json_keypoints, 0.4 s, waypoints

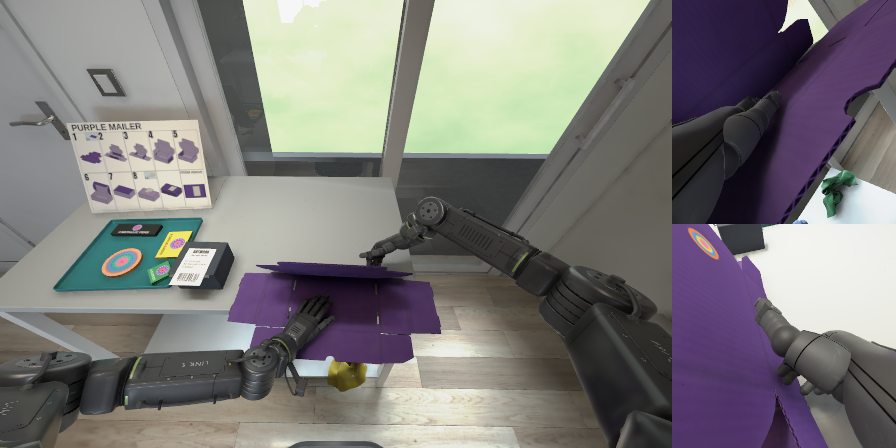R 499 -115 867, -62 19 -76, 61 73 -31, 0, tips 76 64 56, 18 67 105, 8 65 106, -14 65 101, -24 69 92. L 397 51 759, 31 -23 -93, -81 45 -38, 25, tips 47 -87 62, 23 -120 80, 3 -129 85, -15 -122 81, -33 -103 70. Base. Head 0 45. Camera 130 -1 1416, 71 0 -71, 0 -100 0
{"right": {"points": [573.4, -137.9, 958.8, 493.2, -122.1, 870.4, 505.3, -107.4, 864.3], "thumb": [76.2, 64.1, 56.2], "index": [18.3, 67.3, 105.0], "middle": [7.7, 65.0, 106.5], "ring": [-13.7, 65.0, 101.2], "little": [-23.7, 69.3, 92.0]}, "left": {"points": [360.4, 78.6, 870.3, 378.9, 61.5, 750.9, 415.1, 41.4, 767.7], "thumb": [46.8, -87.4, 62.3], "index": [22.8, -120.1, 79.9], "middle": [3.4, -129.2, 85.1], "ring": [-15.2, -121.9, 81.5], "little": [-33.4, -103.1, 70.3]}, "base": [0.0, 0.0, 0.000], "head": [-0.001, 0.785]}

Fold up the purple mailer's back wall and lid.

{"right": {"points": [625.2, -156.1, 962.2, 539.8, -129.8, 881.5, 552.6, -115.8, 875.0], "thumb": [76.1, 64.2, 56.2], "index": [18.0, 67.1, 105.0], "middle": [8.2, 62.7, 106.3], "ring": [-14.1, 65.0, 101.2], "little": [-23.5, 70.0, 91.9]}, "left": {"points": [366.9, 78.4, 861.8, 384.5, 59.9, 743.6, 409.1, 46.7, 753.0], "index": [21.9, -119.4, 81.9], "middle": [0.1, -115.5, 98.3], "ring": [-16.2, -109.9, 93.5], "little": [-32.7, -103.0, 71.6]}, "base": [0.1, -0.1, 0.001], "head": [-0.001, 0.784]}
